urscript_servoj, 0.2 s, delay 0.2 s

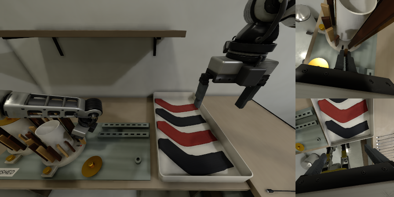R joints 129 51 -101 115 -60 98 -117, 353 -196 375, 0 0 -100, 0 -100 0, 110. L joints 97 47 -121 109 -110 96 -26, 407 335 132, 0 58 -81, 100 1 0, 7. Torso joints 438. Base. Camera 128 2 548, 82 2 -58, 2 -100 0
servoj([2.2537, 0.8960, -1.7701, 2.0039, -1.0461, 1.7035, -2.0411]) # right
rq_move(0) # right
servoj([1.6960, 0.8280, -2.1104, 1.8956, -1.9206, 1.6752, -0.4478]) # left
rq_move(239) # left
set_torso([0.438])
set_base([0.000, 0.000, 0.0000])

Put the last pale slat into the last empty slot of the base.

servoj([1.7019, 0.9071, -2.1373, 1.9067, -1.9693, 1.6483, -0.4992]) # left
rq_move(255) # left
